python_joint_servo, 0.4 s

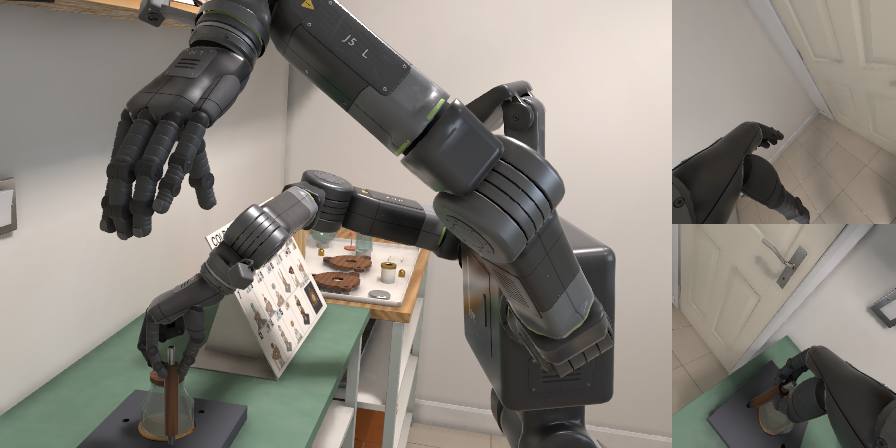R joints 111 -6 -94 69 67 -77 74, 575 146 159, 4 0 -100, 100 9 4, 11, tips 15 33 124, 25 58 126, 6 60 124, -11 43 56, -22 42 51. L joints 151 40 -111 51 75 -108 54, 519 483 466, 0 0 -100, -47 -88 0, 96, tips 15 12 123, 21 -106 124, 4 -106 125, -13 -107 122, -28 -104 102. Torso joints 200. Base. Camera 404 1067 597, -5 -97 -23, -100 4 6
right.servo_j([1.946, -0.111, -1.642, 1.206, 1.164, -1.349, 1.297])
right.gripper.move(0.011)
right.move_thumb(0.015, 0.033, 0.124)
right.move_index(0.025, 0.058, 0.126)
right.move_middle(0.006, 0.060, 0.124)
right.move_ring(-0.011, 0.043, 0.056)
right.move_little(-0.022, 0.042, 0.051)
left.servo_j([2.634, 0.697, -1.944, 0.884, 1.311, -1.892, 0.949])
left.gripper.move(0.096)
left.move_thumb(0.015, 0.012, 0.123)
left.move_index(0.021, -0.106, 0.124)
left.move_middle(0.004, -0.106, 0.125)
left.move_ring(-0.013, -0.107, 0.122)
left.move_little(-0.028, -0.104, 0.102)
torso.move(0.200)
base.move(0.000, 0.000, 0.000)

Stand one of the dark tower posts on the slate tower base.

right.servo_j([1.937, -0.124, -1.646, 1.196, 1.156, -1.345, 1.303])
right.gripper.move(0.000)
right.move_thumb(0.018, 0.055, 0.117)
right.move_index(0.021, 0.047, 0.122)
right.move_middle(0.005, 0.051, 0.120)
right.move_ring(-0.011, 0.043, 0.055)
right.move_little(-0.021, 0.041, 0.052)
